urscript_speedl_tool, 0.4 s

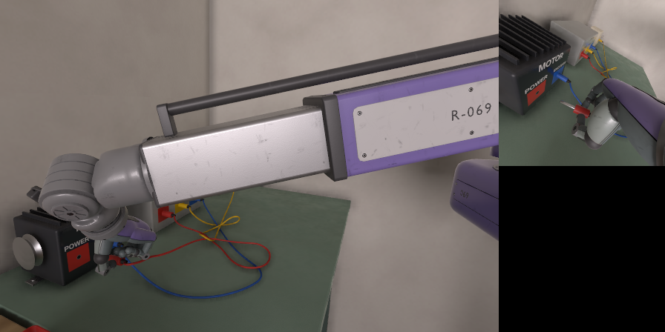R -231 302 464, -22 97 8, 35 0 94, 0, tips 17 35 104, 19 59 104, 7 33 70, -8 28 65, -17 31 57. Base. Camera 348, 1 22 97, 100 -3 0

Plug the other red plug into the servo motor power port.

speedl(in_tool([0.036, -0.013, 0.032, -0.02, 0.03, 0.07]), a=5)
rq_move(254)
set_thumb([0.000, 0.000, 0.000])
set_index([0.000, 0.000, 0.000])
set_middle([0.000, 0.000, 0.000])
set_ring([0.000, 0.000, 0.000])
set_little([0.000, 0.000, 0.000])
set_base([0.000, 0.000, 0.000])
